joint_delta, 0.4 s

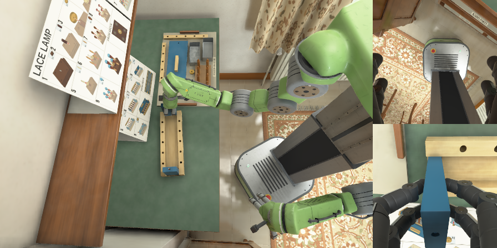R joints 40 9 29 74 140 124 31, 495 -515 110, 18 -8 -98, 40 92 0, 15, tips 19 -15 146, 18 16 146, -18 16 146, -18 -16 146. L joints -16 -57 97 79 106 164 -148, 373 117 221, 0 0 -100, 0 -100 0, 126, tips 18 74 147, 18 -74 147, -18 -74 147, -18 74 147. Torso joints 792. Base. Camera 559 -8 1213, -9 -33 -94, -88 46 -8

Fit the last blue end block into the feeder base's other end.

R501495500504503498500485t500524488i500465480m500466480r500534481 L501497500504496504495500 B500500500
